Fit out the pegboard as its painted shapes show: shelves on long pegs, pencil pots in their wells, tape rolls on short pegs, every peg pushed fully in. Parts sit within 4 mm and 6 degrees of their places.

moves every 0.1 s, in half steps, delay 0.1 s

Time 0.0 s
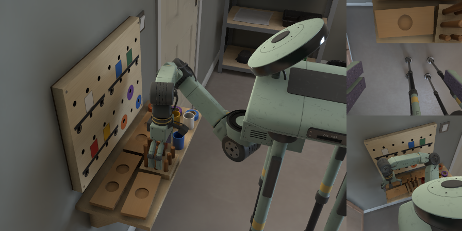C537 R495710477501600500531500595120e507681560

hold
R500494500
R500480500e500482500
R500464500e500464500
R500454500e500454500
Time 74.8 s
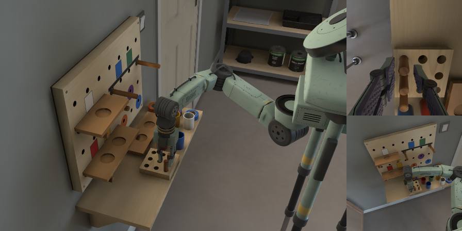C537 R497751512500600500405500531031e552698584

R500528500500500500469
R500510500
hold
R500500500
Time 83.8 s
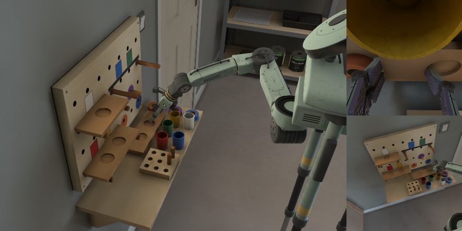C537 R481762603448584517470501405067e601689603

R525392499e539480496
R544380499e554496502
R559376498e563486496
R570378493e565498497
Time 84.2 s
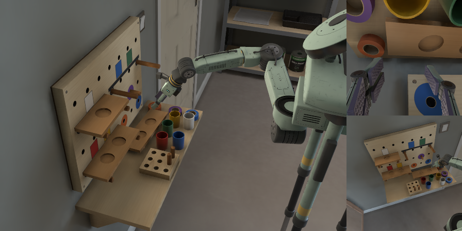C537 R486740602448584517469500405067e608684603

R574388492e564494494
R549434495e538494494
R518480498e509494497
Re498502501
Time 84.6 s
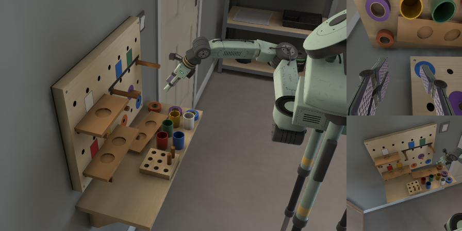C537 R500719601448583517470500405052e620682601

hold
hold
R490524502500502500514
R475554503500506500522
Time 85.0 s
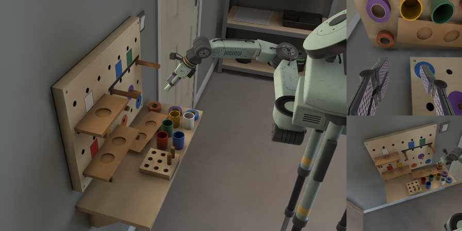C537 R500719601448584516470500405052e620682601

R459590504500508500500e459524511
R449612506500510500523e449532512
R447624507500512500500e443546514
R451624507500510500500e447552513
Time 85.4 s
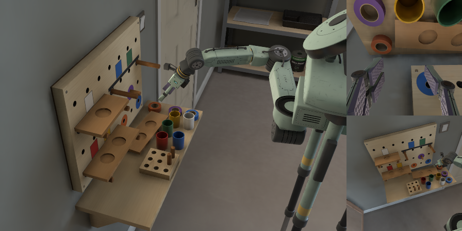C537 R494732602449584519466500406067e613687604

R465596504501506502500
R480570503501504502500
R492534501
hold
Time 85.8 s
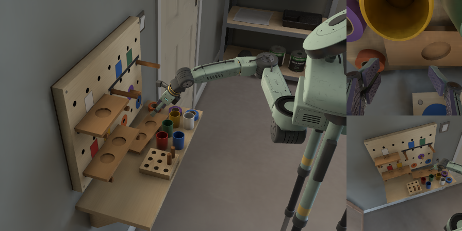C537 R485756603450584522460500408079e604697606

hold
hold
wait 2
R501500502
hold
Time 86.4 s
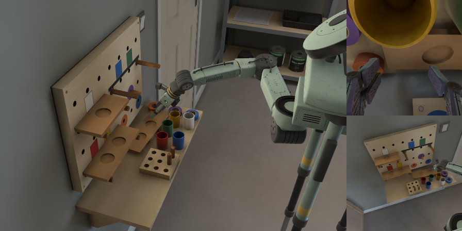C537 R484758603450584522460500409079e604698606

hold
hold
R500512500500502500500
R500526500
R500532500
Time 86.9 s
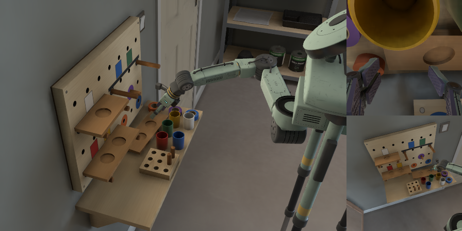C537 R485759603450584522459500409079e604698606

R500528500
R500518500
R500510500
hold
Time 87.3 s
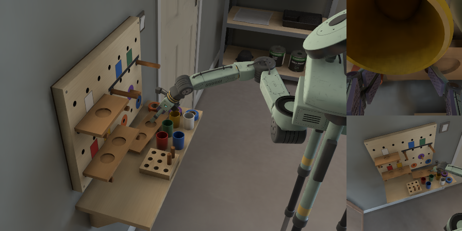C537 R484764603450584522459500409079e603701606

hold
R500500500500500500473
hold
hold
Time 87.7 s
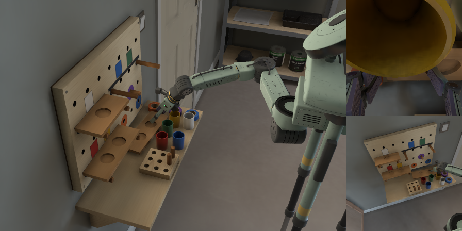C537 R484764603450584522459500409075e603701606

hold
hold
hold
hold
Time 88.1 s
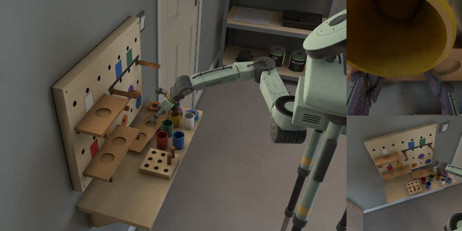C537 R484764603450584522459500409068e603701606

R500492500500498500500
R500482500500496500500
R496474501500492500500
R495470504500488500500e506482498
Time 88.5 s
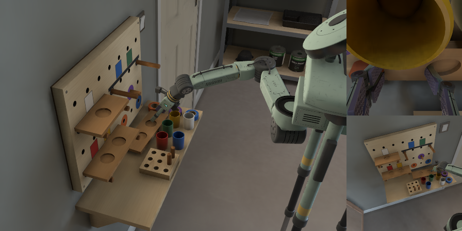C537 R484762603450584522461500408067e604701606

R495470504498488501500
R494474502498490501500
R496486500498494501500
hold
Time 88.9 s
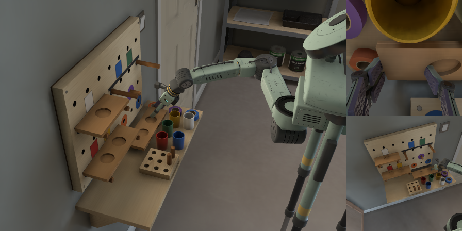C537 R483757604449584518468501405067e604698606

R500498500499500503500
hold
hold
R502474499
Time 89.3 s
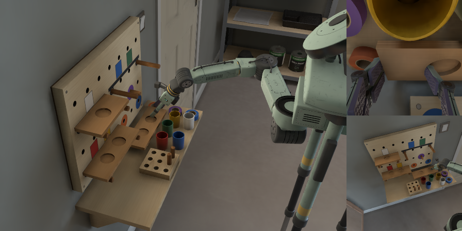C537 R483757604448584517469500405067e604698606

R506444500
R515408499e516454492
R525386497e523442487
R534376494e533442486
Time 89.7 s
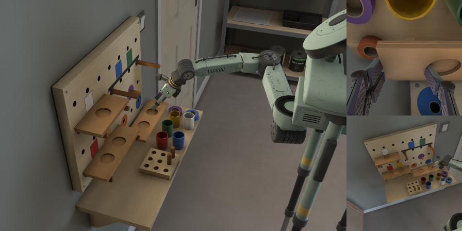C537 R485743604448584517469500405067e606693605

R543374490e539446484
R550376486e534470489
R555376482e540482492
R558380479498500501500e533486492
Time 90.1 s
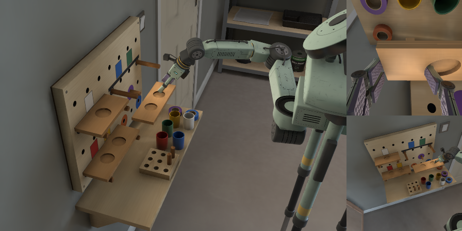C537 R494717601448583517469500405067e614683602

R559380474e525486493
R554382467e511486494
R545382460e493482494
R518390457e462482495
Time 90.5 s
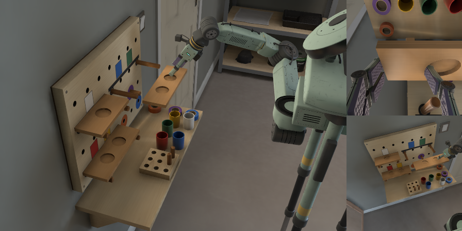C537 R505696596447583517469500405067e619680601

R486400456e433476493
R441424466
R404452478e386480484
R385484493e384498485
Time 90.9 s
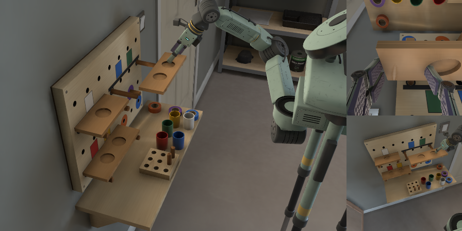C537 R500674588448584517469500405067e608674598

R384506504e399504482
R408514510500500504500e432504484
R444514510e461510493
R473510508e480508499
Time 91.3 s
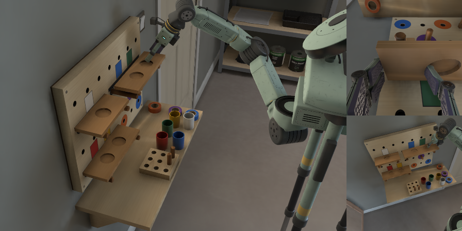C537 R480675588448584517469500405067e587673594

hold
hold
hold
R497508503
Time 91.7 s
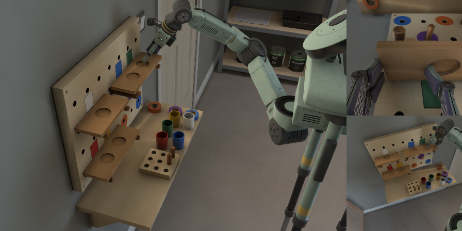C537 R477676588447583517469500405067e584674594

R492516503
R491518503
R492514501
R494508502
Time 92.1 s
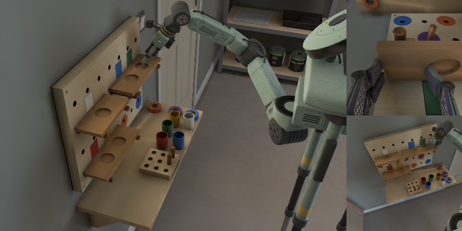C537 R476679589447583517469500405067e584675595

R496504501
hold
hold
R500500500500500500500
R500502500502500499512
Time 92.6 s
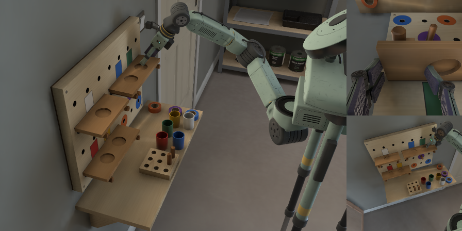C537 R475680589447583517469500405067e584676595

hold
hold
hold
R500496500
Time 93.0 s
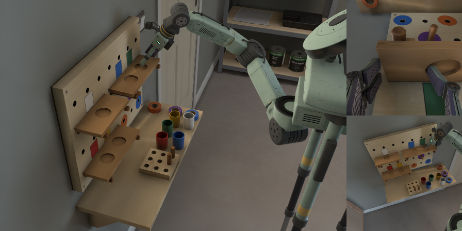C537 R475680589447583517469500405077e584676595

R504478499
R509460495500500500484
R518462479499500496500
R530478459495502493477e507474489
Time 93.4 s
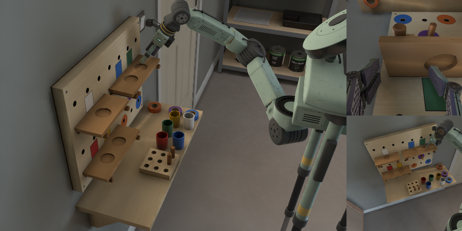C537 R476676589447583518469500405079e583674594

R550504428489512487500e514476493
R568528407480524482483e514484497
R567558399477530479500e507498502
R560584403477532477494e501508504
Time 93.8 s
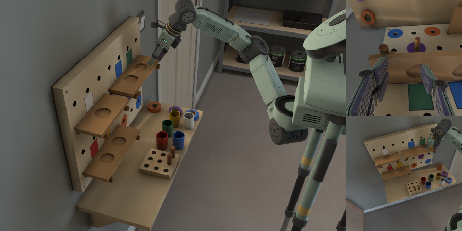C537 R486675575455588515461496408050e585670592

R547606414477534477500e494518507
R538614422479534478492e488524509
R531622427482534479500e479528508
R526626431484534478491e475530507
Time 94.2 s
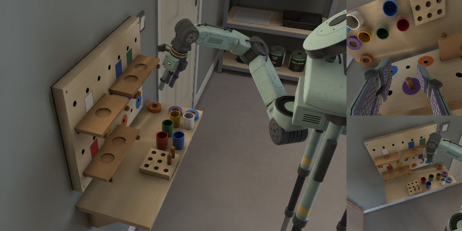C537 R496695557472595510440490421040e585673594

R520624437484532480500e470534505
R517630436486532480500e465536502
R517624441489530481500e461536499
R517620441491530482500e458536496
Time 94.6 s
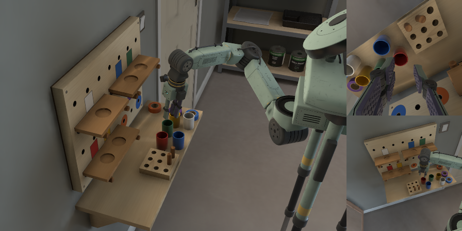C537 R501718545486599505423492436031e579679595

R512594453493524486500e467532497
R508566469494516489500e475524496
R503532486496508495500
hold
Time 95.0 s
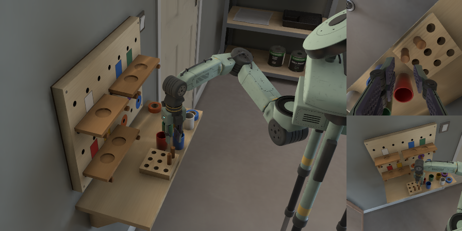C537 R504742534500600501412500453031e571685594

R502500499500500500500
hold
R500502500
R499518498
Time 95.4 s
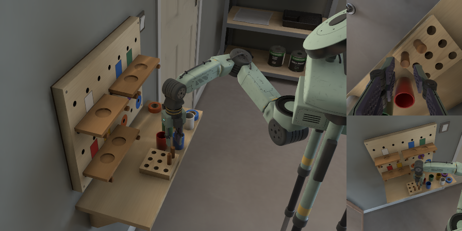C537 R504743533500600500411500454031e571686594

R499536496
R499552498
R499556498e495522504
R500544500
